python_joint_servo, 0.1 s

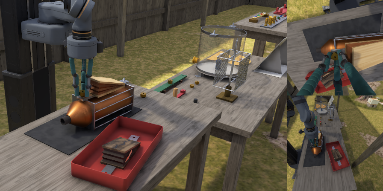R joints 16 38 31 126 -7 27 -83, 385 -289 145, 0 0 -100, -37 93 0, 25. Torso joints 839. Base. Camera 994 -1246 638, -33 85 -40, 92 39 6
arm.servo_j([0.282, 0.672, 0.538, 2.202, -0.120, 0.466, -1.450])
arm.gripper.move(0.025)
torso.move(0.839)
base.move(0.000, 0.000, 0.000)

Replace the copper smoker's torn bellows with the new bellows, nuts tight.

arm.servo_j([0.219, 0.759, 0.550, 2.171, -0.125, 0.487, -1.010])
arm.gripper.move(0.016)
